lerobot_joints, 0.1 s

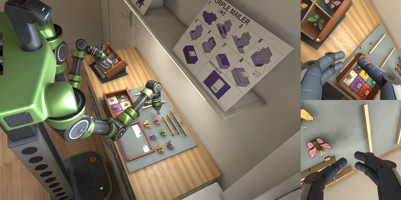R joints -27 30 81 -26 -112 -52, 637 21 904, 33 26 -91, 20 92 34, 14, tips 0 -16 146, 12 15 147, -12 15 146. L joints 53 -2 138 67 -104 112, 412 402 1033, 50 0 -87, 61 -71 35, 24, tips 0 21 146, 12 -20 147, -12 -20 147. Torso joints 613. Base. Camera 108 -701 1982, 36 56 -75, 90 -42 11
{"right_j1.pos": -26.6, "right_j2.pos": 29.6, "right_j3.pos": 80.6, "right_j4.pos": -25.8, "right_j5.pos": -111.8, "right_j6.pos": -52.4, "right_grip.pos": 11, "right_thumb_x.pos": 0.0, "right_thumb_y.pos": -16.1, "right_thumb_z.pos": 145.5, "right_index_x.pos": 11.5, "right_index_y.pos": 15.2, "right_index_z.pos": 146.6, "right_middle_x.pos": -11.5, "right_middle_y.pos": 15.0, "right_middle_z.pos": 146.4, "left_j1.pos": 52.8, "left_j2.pos": -1.6, "left_j3.pos": 138.3, "left_j4.pos": 67.2, "left_j5.pos": -104.2, "left_j6.pos": 112.3, "left_grip.pos": 19, "left_thumb_x.pos": 0.0, "left_thumb_y.pos": 21.1, "left_thumb_z.pos": 145.7, "left_index_x.pos": 11.5, "left_index_y.pos": -20.0, "left_index_z.pos": 146.8, "left_middle_x.pos": -11.5, "left_middle_y.pos": -20.0, "left_middle_z.pos": 146.7, "t1.pos": 613.2, "forward.pos": 0.0, "left.pos": 0.0, "turn_left.pos": 0.0}

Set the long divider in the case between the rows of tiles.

{"right_j1.pos": -24.8, "right_j2.pos": 40.1, "right_j3.pos": 63.0, "right_j4.pos": -31.9, "right_j5.pos": -110.4, "right_j6.pos": -72.8, "right_grip.pos": 11, "right_thumb_x.pos": 0.0, "right_thumb_y.pos": -16.6, "right_thumb_z.pos": 145.1, "right_index_x.pos": 11.5, "right_index_y.pos": 14.6, "right_index_z.pos": 147.0, "right_middle_x.pos": -11.5, "right_middle_y.pos": 15.4, "right_middle_z.pos": 146.2, "left_j1.pos": 52.8, "left_j2.pos": -1.6, "left_j3.pos": 138.3, "left_j4.pos": 67.3, "left_j5.pos": -104.3, "left_j6.pos": 112.3, "left_grip.pos": 19, "left_thumb_x.pos": 0.0, "left_thumb_y.pos": 21.4, "left_thumb_z.pos": 144.9, "left_index_x.pos": 11.5, "left_index_y.pos": -20.5, "left_index_z.pos": 146.8, "left_middle_x.pos": -11.5, "left_middle_y.pos": -20.2, "left_middle_z.pos": 146.7, "t1.pos": 613.2, "forward.pos": 0.0, "left.pos": 0.0, "turn_left.pos": 0.0}
